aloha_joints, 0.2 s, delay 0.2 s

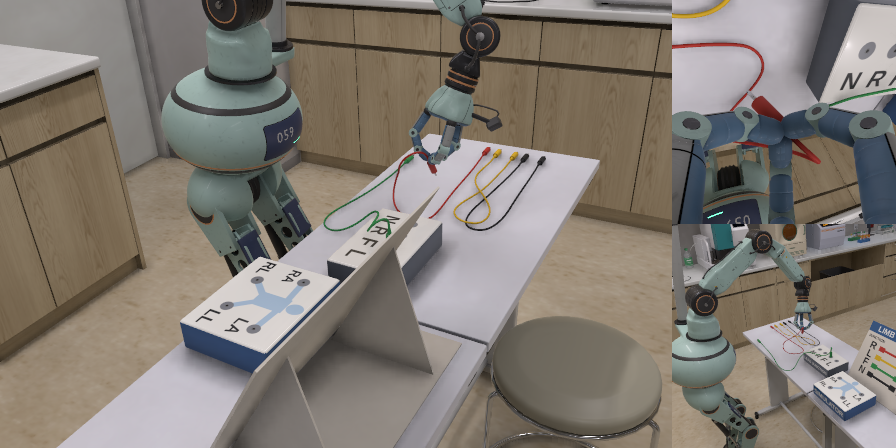R joints -1 44 93 -24 55 132, 466 -69 863, -25 -33 -91, -36 -84 41, 1, tips 0 -9 130, 9 2 134, -8 1 134. Torso joints 290. Base. Camera 967 -1180 1417, -48 73 -49, 85 52 -6
[-0.025, 0.762, 1.617, -0.411, 0.964, 2.311, 0.01, 0.000, -0.009, 0.130, 0.009, 0.002, 0.134, -0.008, 0.001, 0.134, 0.290, 0.000, 0.000, 0.000]

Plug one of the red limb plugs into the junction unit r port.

[0.058, 0.925, 1.394, -0.637, 1.200, 2.444, 0.00, 0.000, -0.007, 0.129, -0.004, -0.002, 0.125, 0.005, -0.002, 0.125, 0.290, 0.000, 0.000, 0.000]
